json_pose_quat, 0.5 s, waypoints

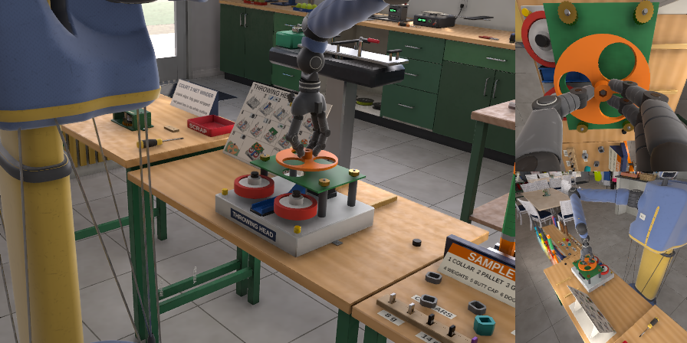R 584 -261 974, 2 0 -100, 100 1 2, 20, tips 0 -22 175, 15 22 178, -15 21 177. Base. Camera -515 -1518 1548, 55 75 -36, 81 -58 3
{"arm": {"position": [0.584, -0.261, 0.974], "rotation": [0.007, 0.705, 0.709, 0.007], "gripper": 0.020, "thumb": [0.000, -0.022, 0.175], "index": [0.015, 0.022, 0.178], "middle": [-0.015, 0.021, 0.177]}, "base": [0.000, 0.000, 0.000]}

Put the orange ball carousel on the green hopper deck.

{"arm": {"position": [0.584, -0.261, 0.960], "rotation": [0.007, 0.705, 0.709, 0.009], "gripper": 0.005, "thumb": [0.000, -0.002, 0.167], "index": [0.015, 0.005, 0.171], "middle": [-0.015, 0.006, 0.172]}}
